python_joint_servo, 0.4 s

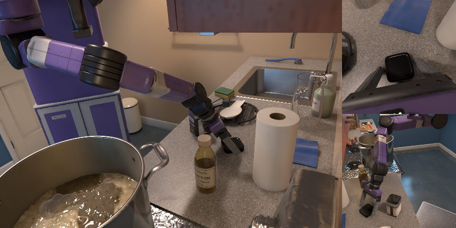R joints -36 89 -121 87 56 -39 -116, 497 650 19, 8 52 -85, 99 -14 1, 100. Torso joints 542. Camera 1233 298 588, -87 15 -46, 22 97 -10
arm.servo_j([-0.623, 1.549, -2.120, 1.517, 0.981, -0.672, -2.024])
arm.gripper.move(0.100)
torso.move(0.542)

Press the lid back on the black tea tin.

arm.servo_j([-0.618, 1.547, -2.118, 1.521, 0.974, -0.668, -2.019])
arm.gripper.move(0.060)
